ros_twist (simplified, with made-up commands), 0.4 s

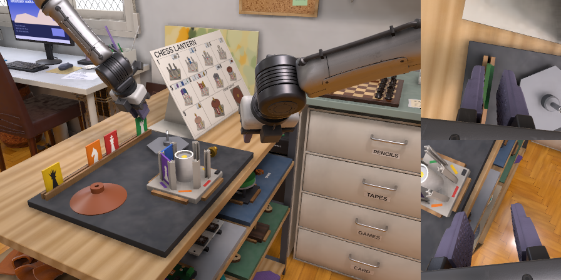R 302 -69 208, 50 46 -74, 68 -73 0, 44. L 419 413 103, 51 9 -86, 17 -99 0, 18. Base. Camera -287 -407 513, 71 56 -43, 61 -79 -2

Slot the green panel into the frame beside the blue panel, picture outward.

right_twist: {linear: {x: 0.000, y: 0.000, z: 0.000}, angular: {x: 0.00, y: 0.00, z: 0.00}}
right_gripper: {position: 0.044}
left_twist: {linear: {x: 0.000, y: 0.000, z: -0.007}, angular: {x: 0.00, y: 0.00, z: 0.00}}
left_gripper: {position: 0.000}
cmd_vel: {linear: {x: 0.000, y: 0.000}, angular: {z: 0.000}}
